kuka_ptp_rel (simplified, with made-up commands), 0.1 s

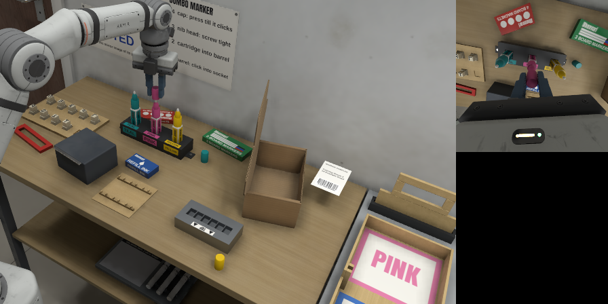R joints 19 33 65 0 82 159, 645 -202 173, 0 0 -100, 3 -100 0, 21. Torso joints 303. Base. Camera -329 -614 819, 77 15 -63, 26 -96 9

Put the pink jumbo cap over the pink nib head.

PTP_REL {A1 0.01, A2 -0.07, A3 1.02, A4 0.00, A5 -0.96, A6 -0.01}
GRIP(0.0)
